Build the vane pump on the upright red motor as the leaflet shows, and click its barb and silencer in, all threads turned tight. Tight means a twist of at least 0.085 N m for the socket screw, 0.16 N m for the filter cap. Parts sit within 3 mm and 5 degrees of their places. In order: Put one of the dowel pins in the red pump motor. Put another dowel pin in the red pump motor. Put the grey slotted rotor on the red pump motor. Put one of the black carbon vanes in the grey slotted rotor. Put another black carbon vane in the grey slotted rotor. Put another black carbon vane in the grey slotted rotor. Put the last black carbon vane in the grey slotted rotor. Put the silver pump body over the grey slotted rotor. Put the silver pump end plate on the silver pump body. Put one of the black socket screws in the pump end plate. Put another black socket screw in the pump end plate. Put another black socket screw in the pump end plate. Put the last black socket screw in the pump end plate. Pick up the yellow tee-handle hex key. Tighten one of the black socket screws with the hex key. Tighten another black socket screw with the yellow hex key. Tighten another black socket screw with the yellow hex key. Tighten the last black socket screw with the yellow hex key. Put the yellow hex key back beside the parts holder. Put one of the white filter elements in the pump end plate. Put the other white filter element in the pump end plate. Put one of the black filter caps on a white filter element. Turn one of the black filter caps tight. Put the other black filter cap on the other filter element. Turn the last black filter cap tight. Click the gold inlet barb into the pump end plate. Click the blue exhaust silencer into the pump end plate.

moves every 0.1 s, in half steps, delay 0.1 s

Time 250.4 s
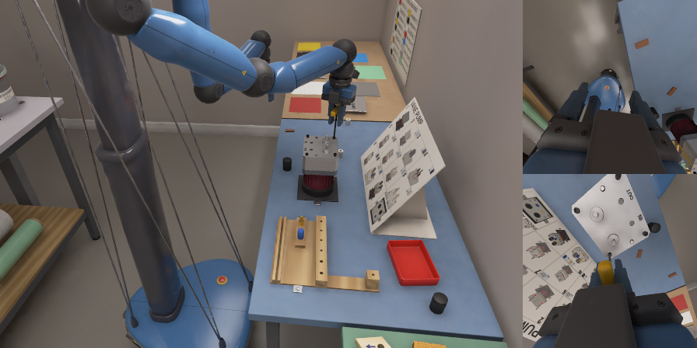C536 R554650518499600500418499558019e490591471 L493666604500600500582500442077e449627541

R500490500500450500500
R498494500500408500500
R498498500500390500500
R500500500500386500500
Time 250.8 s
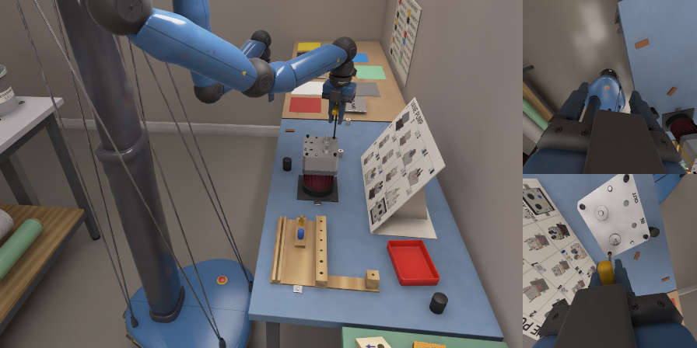C536 R554649519499600499405499531019e490591471 L493666604500600500582500442077e449627541

R500500500500386500500
R500500500500388500500
R500500498500386500500
R500498498500386500500
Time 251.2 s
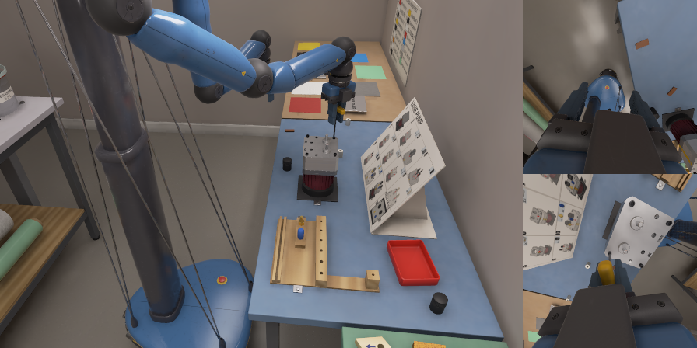C536 R554649519500600499415500447019e489591471 L493666604500600500582500442077e449627541

R500498498500388500500
R500500500498388500500
R500500500498386500500
R500498500500386502500
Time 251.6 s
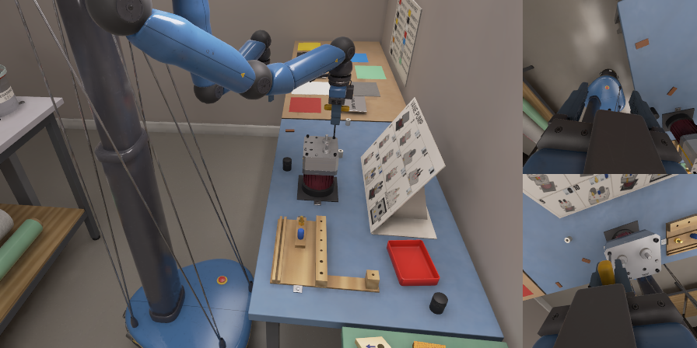C536 R554649518501600499486499401019e489592471 L493666604500600500582500442077e449627541

R500500500500386502500
R500500500500386500500
R500498500500386500500
R498498500500386500500
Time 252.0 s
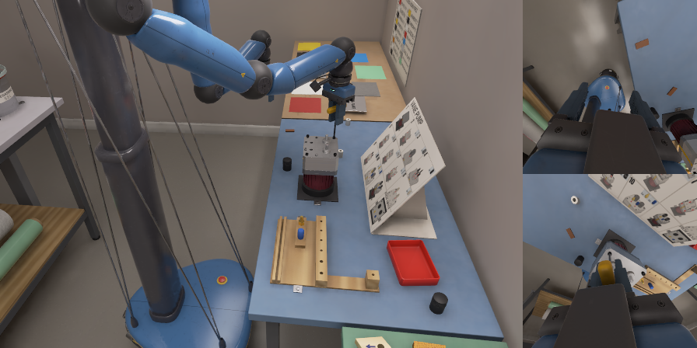C536 R554649519501600500567499426019e489592471 L493666604500600500582500442077e449627541

R500498500500386500500
R500500500500388500500
R500500500500388500500
R500500500500386500500
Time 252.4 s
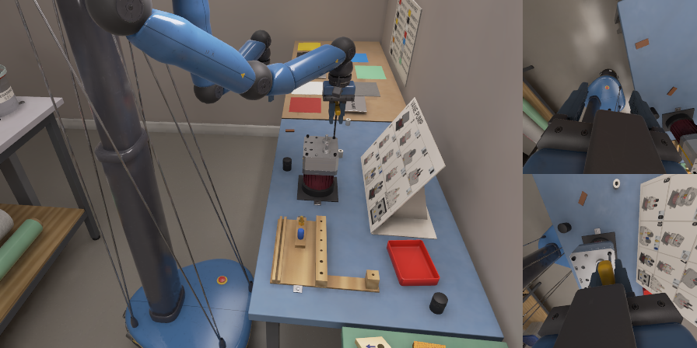C536 R554649519501600501600499504019e489592471 L493666604500600500582500442077e449627541

R500498500500386502500
R500498498500386502500
R498500498500386500500
R498502500500396500500
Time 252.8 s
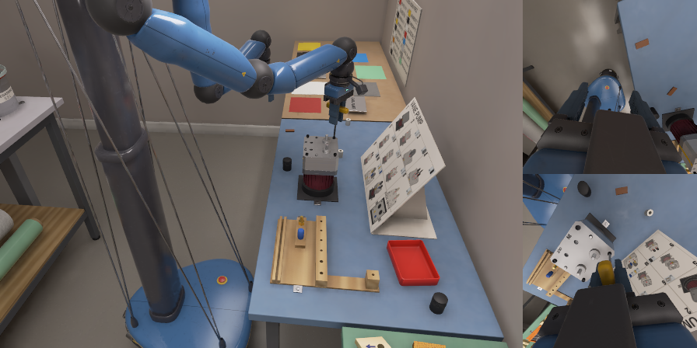C536 R554649518499600501560500580019e490591471 L493666604500600500582500442077e449627541

R500504500500436500500
R500508500500478500500
R500506500500496500500
hold
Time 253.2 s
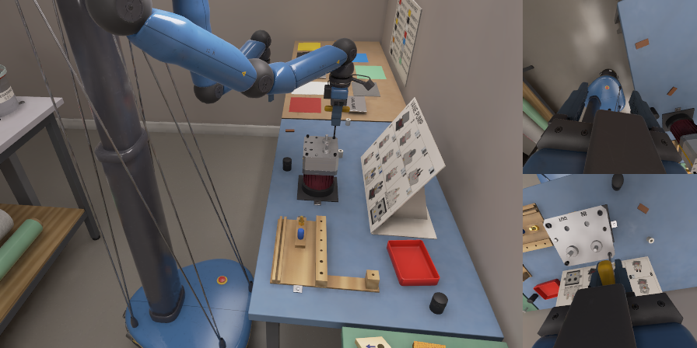C536 R554650519499600500514500599019e490591471 L493666604500600500582500442077e449627541

hold
R500500500500548500500
R500500500500594500500
R500500498500610498500
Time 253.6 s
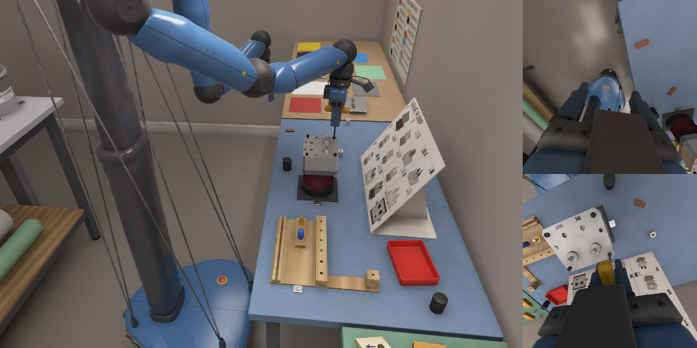C536 R554650519499600500538500592019e490591471 L493666604500600500582500442077e449627541

R500500498500610498500
R500500500500610500500
R500500500500612500500
R500500500500612500500
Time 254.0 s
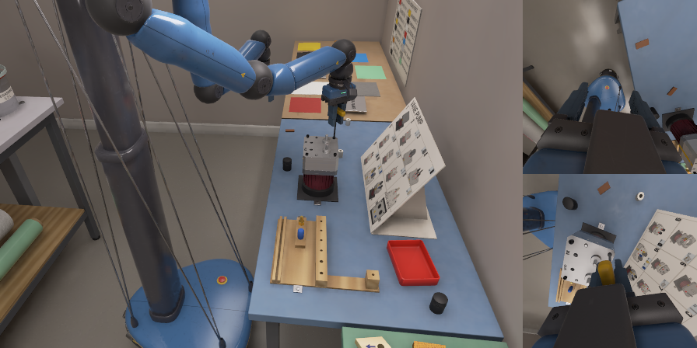C536 R554650518500600501595500532019e489592470 L493666604500600500582500442077e449627541

R500500500500610500500
R500500500500610500500
R500500500500612498500
R500500500500612498500
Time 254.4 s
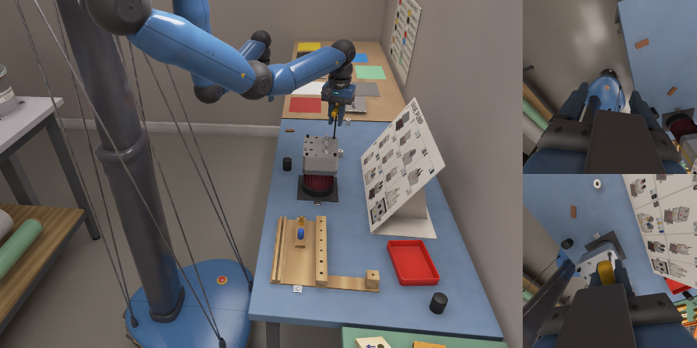C536 R554650519501600500586499450019e489592470 L493666604500600500582500442077e449627541

R500500498500610500500
R500500498500610500500
R500500500500610500500
R500500500500612500500
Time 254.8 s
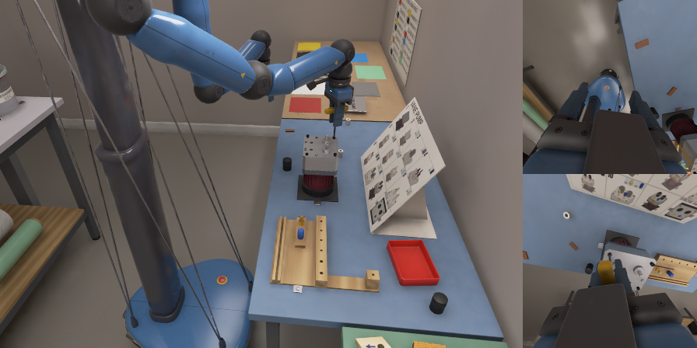C536 R554650519501600499519499402019e489592471 L493666604500600500582500442077e449627541

R500500498500612500500
R500500498500610500500
R500500500500610500500
R498500500498612498500
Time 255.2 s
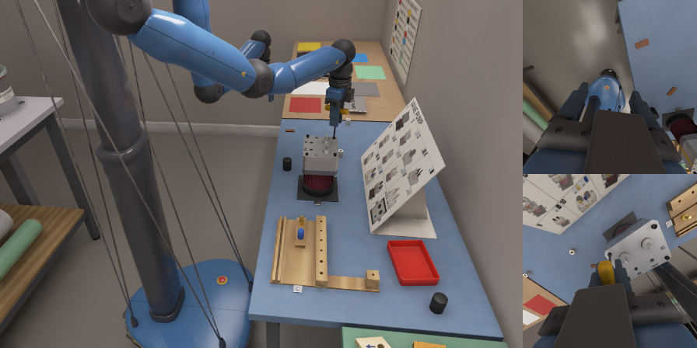C536 R554651518500600499439499421019e490591471 L493666604500600500582500442077e449627541

R498500500498610498500
R500500498500610500500
R500500498502612500500
R500500498500612500500
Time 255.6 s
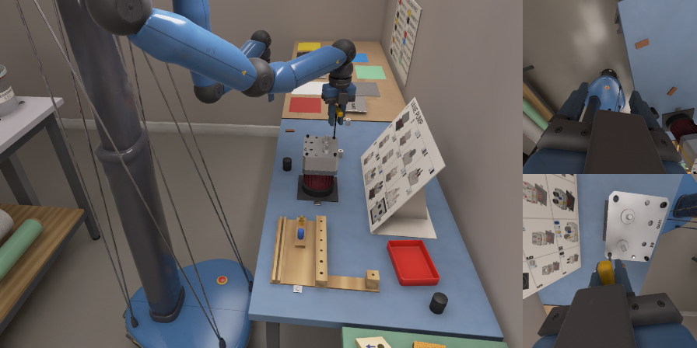C536 R554651518499600499400499495019e490591471 L493666604500600500582500442077e449627541

R498500500500604500500
R498500500498564500500
hold
R500500500500506500500
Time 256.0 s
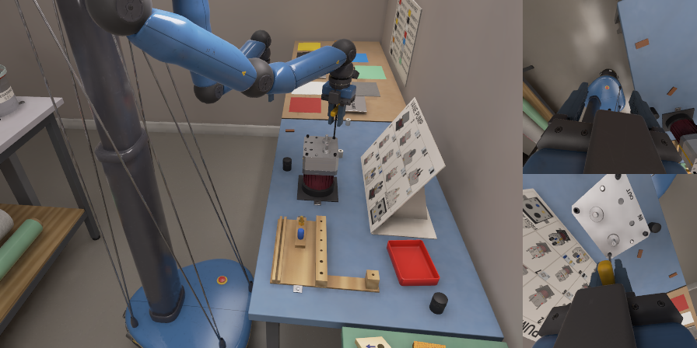C536 R554651518499600499414500551019e490591471 L493666604500600500582500442077e449627541

hold
hold
R500500500500498502500
R500498500500492502500
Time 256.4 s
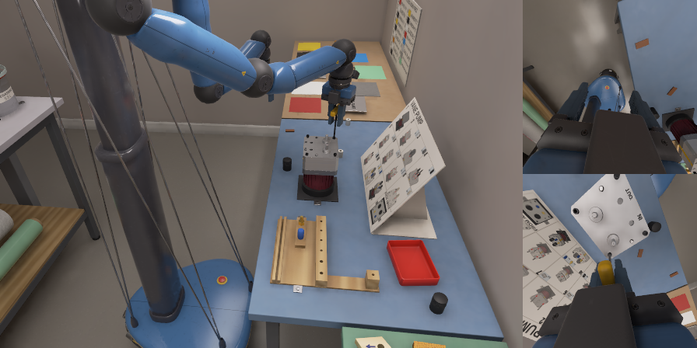C536 R554651518499600499414500551019e490591471 L493666604500600500582500442077e449627541

hold
hold
hold
R498486500500482500500
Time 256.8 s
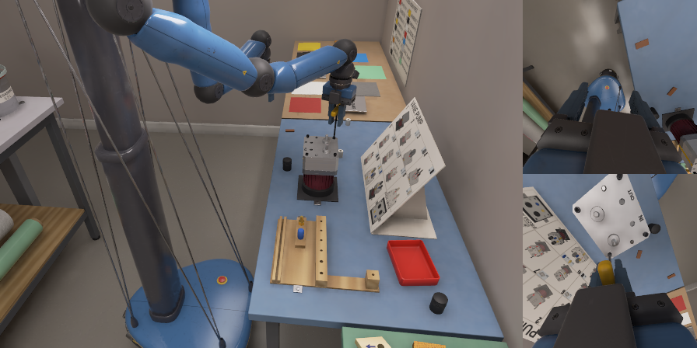C536 R554651518499600499413499548019e490590471 L493666604500600500582500442077e449627541

R496478501500460500500
R492480502500432500500
R488488500500406500500
R486494503500396500500
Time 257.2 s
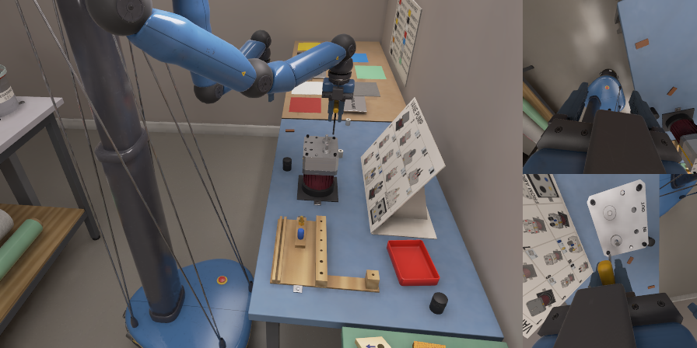C536 R553647519499600499401499510019e490591471 L493666604500600500582500442077e449627541

R484498503500394500500
R484496503500394500500
R482498503500394500500
R482498503500394500500
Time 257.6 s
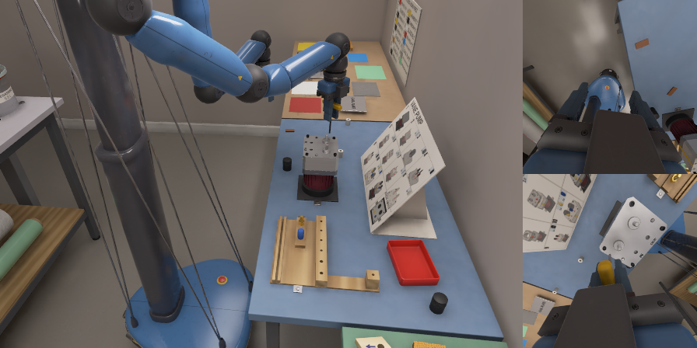C536 R549646519501600499424500434019e487594471 L493666604500600500582500442077e449627541

R484498503500394500500
R484498501500394502500
R484498501500394502500
R484498503500394500500
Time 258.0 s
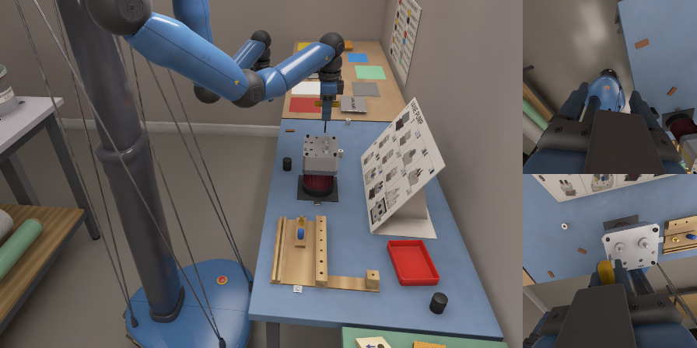C536 R546646520501600500496500400019e484597470 L493666604500600500582500442077e449627541

R484500503500394500500
R484498503500394500500
R484496503500394500500
R482498501500394500500
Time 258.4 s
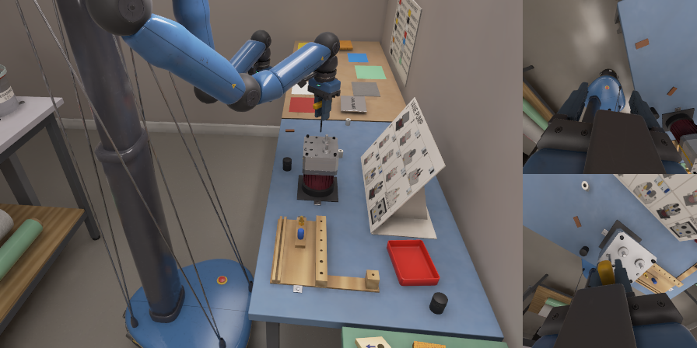C536 R542646521501600501570500429019e481600470 L493666604500600500582500442077e449627541

R482500501500394500500
R484500501500394500500
R484498501500394500500
R482498501500394500500
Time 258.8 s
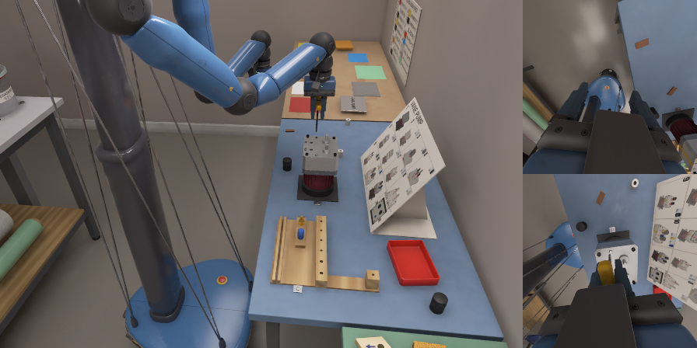C536 R538645521501600501600499503019e479602469 L493666604500600500582500442077e449627541

R482498501500394500500
R484500501500394500500
R484500501500394500500
R484502501500394500500
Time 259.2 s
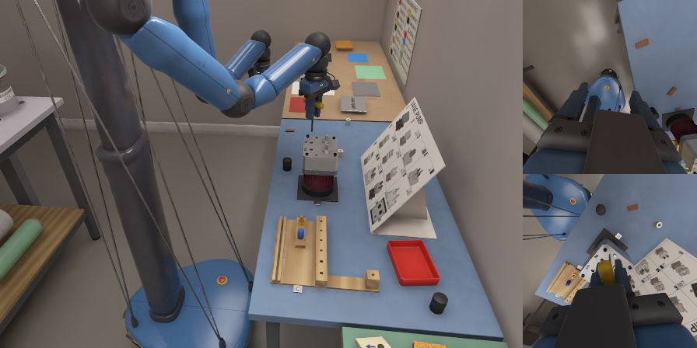C536 R535645521499600501566499575019e477604468 L493666604500600500582500442077e449627541

R486504501500398500500
R490506500500418500500
R496506499500444500500
R498506500500470500500
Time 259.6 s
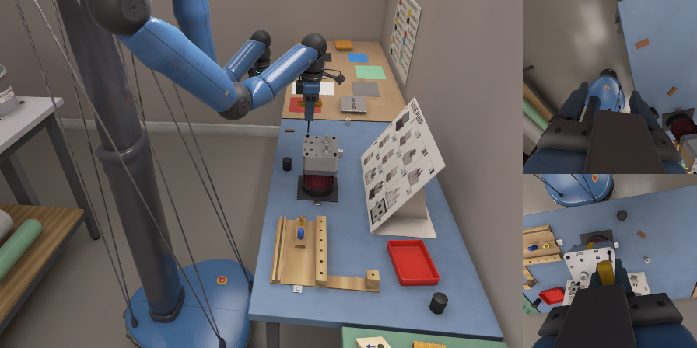C536 R532647522499600500503500600019e475605468 L493666604500600500582500442077e449627541

hold
R500502500
hold
hold
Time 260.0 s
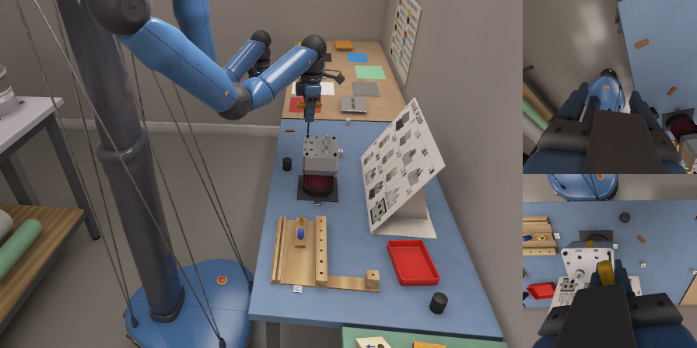C536 R532648522499600500495500600019e475605468 L493666604500600500582500442077e449627541

hold
R498502498
R500504498
R500508498
R500510498
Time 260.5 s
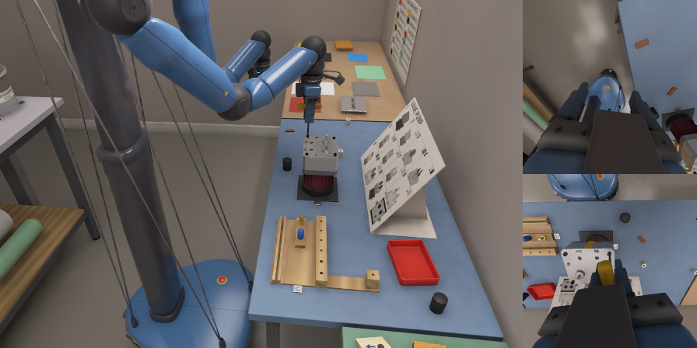C536 R532648521499600500495500600019e475605468 L493666604500600500582500442077e449627541

hold
R500502500
hold
hold
R500500500500540500500
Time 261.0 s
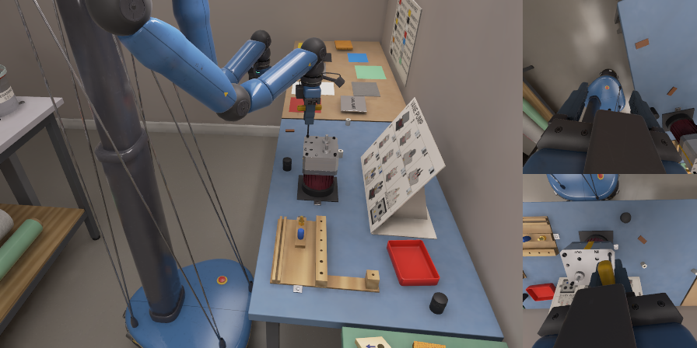C536 R532650521499600500495500600019e475606468 L493666604500600500582500442077e449627541

R500500500500580500500
R498500500500598500500
R498500500500606500500
R498500500500608500500
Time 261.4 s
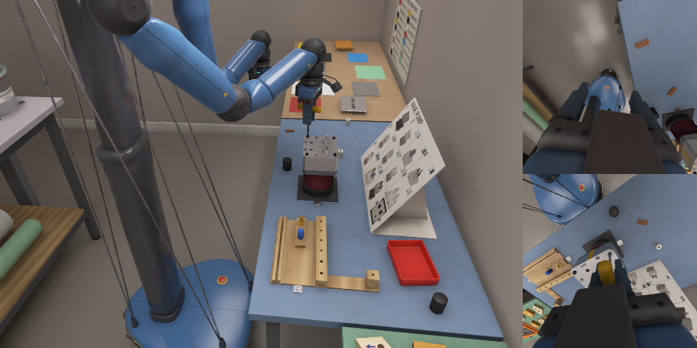C536 R532650521499600501553500585019e475606467 L493666604500600500582500442077e449627541

R500500500500608500500
R500500500500608500500
R500500500500608500500
R500500500500608500500
